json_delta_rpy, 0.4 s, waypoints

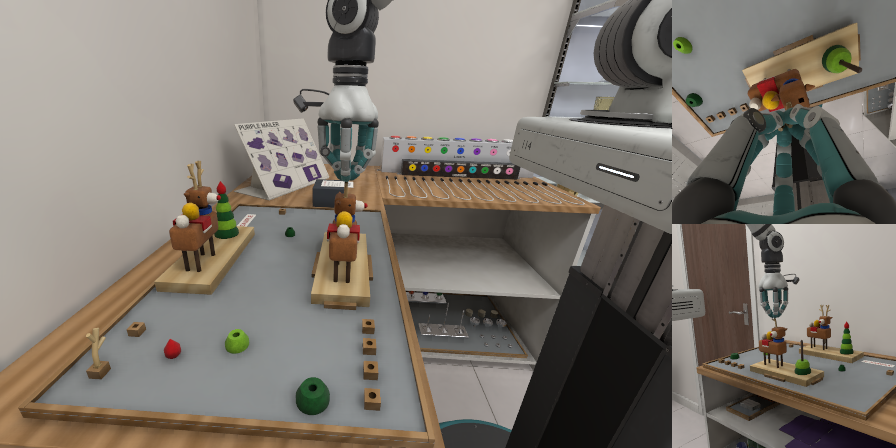R 452 -109 1113, 0 2 -100, -96 -27 -1, 5, tips 0 -9 147, 11 -4 147, 7 10 147, -6 8 146, -12 -3 147. Base. Camera 441 468 1249, 4 -92 -39, -100 -6 3

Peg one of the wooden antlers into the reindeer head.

{"arm": {"position": {"x": -0.6, "y": 0.3, "z": -0.7}, "grip": 0.05, "thumb": {"thumb_x": 0.0, "thumb_y": -1.1, "thumb_z": 0.1}, "index": {"index_x": 1.1, "index_y": 0.0, "index_z": 0.0}, "middle": {"middle_x": 1.4, "middle_y": 1.0, "middle_z": 0.3}, "ring": {"ring_x": 0.0, "ring_y": 1.0, "ring_z": 0.0}, "little": {"little_x": -1.0, "little_y": -0.1, "little_z": 0.0}}, "base": {"forward": 0.0, "left": -0.1, "turn_left": 0.0}}
